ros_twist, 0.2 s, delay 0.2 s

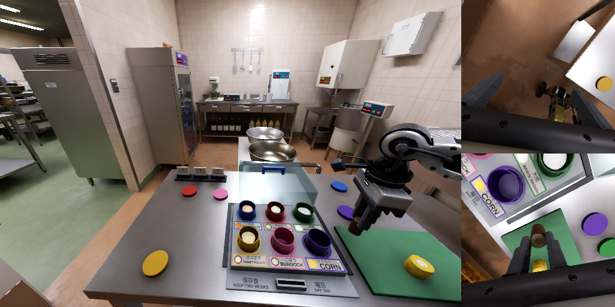R 378 -347 113, 1 0 -100, 93 -37 1, 25. L 307 428 219, 14 4 -99, 26 -96 -1, 110. Base. Camera 132 -6 431, 89 -6 -45, -7 -100 0

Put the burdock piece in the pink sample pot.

right_twist: {linear: {x: 0.011, y: 0.244, z: 0.016}, angular: {x: 0.00, y: 0.00, z: 0.00}}
right_gripper: {position: 0.023}
left_twist: {linear: {x: 0.000, y: 0.000, z: 0.000}, angular: {x: 0.00, y: 0.00, z: 0.00}}
left_gripper: {position: 0.110}
cmd_vel: {linear: {x: 0.000, y: 0.000}, angular: {z: 0.00}}
